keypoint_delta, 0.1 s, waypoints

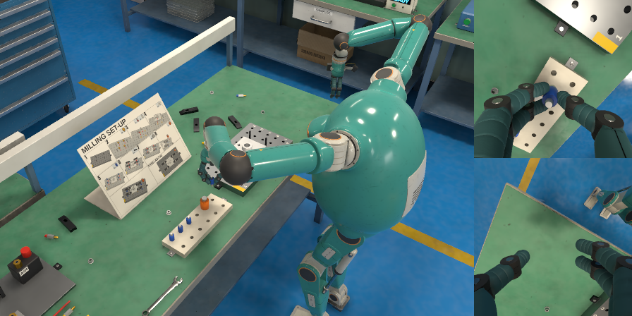R 439 1152 1765, -1 100 0, -4 0 -100, 56, tips 0 -37 145, 12 35 147, -12 35 146. L -74 1178 1224, -5 100 0, 99 5 -10, 7, tips 0 12 145, 12 -12 147, -12 -12 146. Base. Camera 1311, 1 66 75, 100 -1 0

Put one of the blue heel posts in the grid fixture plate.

R500500499t500500500i500501500m500501500 L532496544493499501507500500t500487494i500512495m500509496 B500500500
